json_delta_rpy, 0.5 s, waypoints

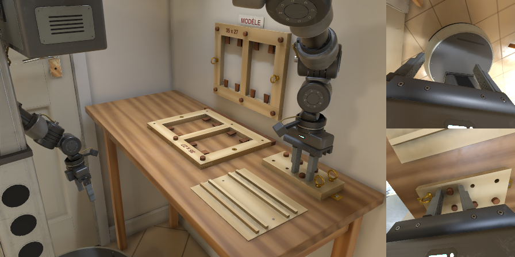R 467 -519 834, 0 0 -100, 12 99 0, 35. L 139 172 540, 11 -15 -98, 0 -99 15, 110. Base. Camera -198 -891 1270, 58 71 -41, 77 -63 0

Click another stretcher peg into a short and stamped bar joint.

{"right": {"position": {"x": -0.5, "y": -0.2, "z": 0.6}, "grip": 0.00}, "base": {"forward": -0.1, "left": 0.0, "turn_left": 0.0}}
